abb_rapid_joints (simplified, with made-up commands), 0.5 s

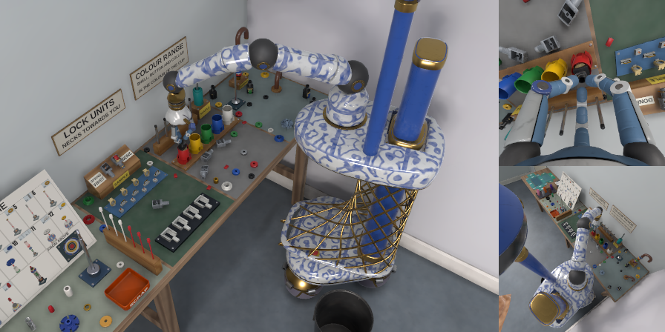R joints -35 61 -24 64 25 60 -19, 615 229 131, 0 0 -100, 88 47 0, 13, tips 0 -14 146, 13 7 147, -12 7 147. Torso joints 583. Base. Camera -87 1408 1376, 24 -65 -72, -94 -34 0
MoveAbsJ [-34.7,61.3,-24.4,63.7,24.9,59.7,-19.1], v10, fine, tool0;
g_MoveTo 13.0;
Set_thumb [0.0,-14.5,146.2];
Set_index [12.7,7.5,146.6];
Set_middle [-12.3,7.1,146.7];
Set_torso [583.4];
Set_base [0.0,0.0,0.0];

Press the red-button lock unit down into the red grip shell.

g_MoveTo 0.0;
Set_thumb [0.0,-6.7,147.2];
Set_index [4.4,3.1,146.8];
Set_middle [-4.1,2.2,146.9];
Set_base [0.0,-0.1,0.0];
